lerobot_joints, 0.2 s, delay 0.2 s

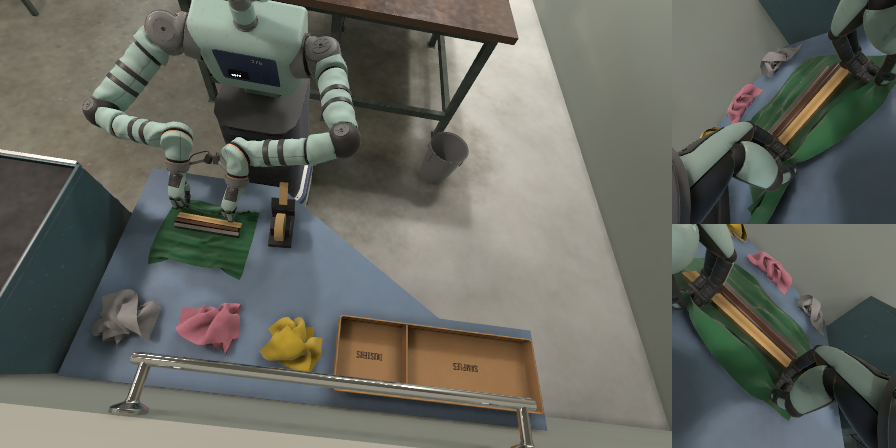R joints 66 48 -50 120 70 -118 118, 541 -123 11, 2 1 -100, 99 -13 2, 0, tips 13 34 102, 17 47 104, 4 48 104. L joints 101 44 -88 109 72 -86 118, 552 24 12, -1 -2 -100, -100 9 1, 0, tips 14 -36 102, 18 -48 104, 4 -48 104. Torso joints 119. Base. Camera 961 297 875, -44 5 -90, -12 99 11
{"right_j1.pos": 65.9, "right_j2.pos": 47.9, "right_j3.pos": -50.5, "right_j4.pos": 119.8, "right_j5.pos": 70.4, "right_j6.pos": -117.5, "right_j7.pos": 117.7, "right_grip.pos": 1, "right_thumb_x.pos": 13.3, "right_thumb_y.pos": 34.3, "right_thumb_z.pos": 102.2, "right_index_x.pos": 17.2, "right_index_y.pos": 46.7, "right_index_z.pos": 103.8, "right_middle_x.pos": 3.6, "right_middle_y.pos": 48.1, "right_middle_z.pos": 103.8, "left_j1.pos": 100.6, "left_j2.pos": 43.9, "left_j3.pos": -87.6, "left_j4.pos": 109.0, "left_j5.pos": 72.3, "left_j6.pos": -85.8, "left_j7.pos": 118.3, "left_grip.pos": 0, "left_thumb_x.pos": 13.7, "left_thumb_y.pos": -36.1, "left_thumb_z.pos": 102.1, "left_index_x.pos": 18.0, "left_index_y.pos": -48.0, "left_index_z.pos": 104.3, "left_middle_x.pos": 3.5, "left_middle_y.pos": -47.9, "left_middle_z.pos": 103.6, "t1.pos": 118.9, "forward.pos": 0.0, "left.pos": 0.0, "turn_left.pos": 0.0}

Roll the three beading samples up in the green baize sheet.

{"right_j1.pos": 66.5, "right_j2.pos": 47.3, "right_j3.pos": -50.9, "right_j4.pos": 118.8, "right_j5.pos": 71.9, "right_j6.pos": -119.1, "right_j7.pos": 118.9, "right_grip.pos": 0, "right_thumb_x.pos": 14.3, "right_thumb_y.pos": 41.0, "right_thumb_z.pos": 99.4, "right_index_x.pos": 17.1, "right_index_y.pos": 41.9, "right_index_z.pos": 102.7, "right_middle_x.pos": 3.7, "right_middle_y.pos": 46.7, "right_middle_z.pos": 103.4, "left_j1.pos": 101.1, "left_j2.pos": 43.1, "left_j3.pos": -88.1, "left_j4.pos": 108.8, "left_j5.pos": 72.6, "left_j6.pos": -87.4, "left_j7.pos": 119.6, "left_grip.pos": 0, "left_thumb_x.pos": 14.4, "left_thumb_y.pos": -42.2, "left_thumb_z.pos": 99.9, "left_index_x.pos": 17.6, "left_index_y.pos": -42.1, "left_index_z.pos": 102.3, "left_middle_x.pos": 3.5, "left_middle_y.pos": -47.1, "left_middle_z.pos": 103.5, "t1.pos": 118.3, "forward.pos": 0.0, "left.pos": 0.0, "turn_left.pos": 0.0}
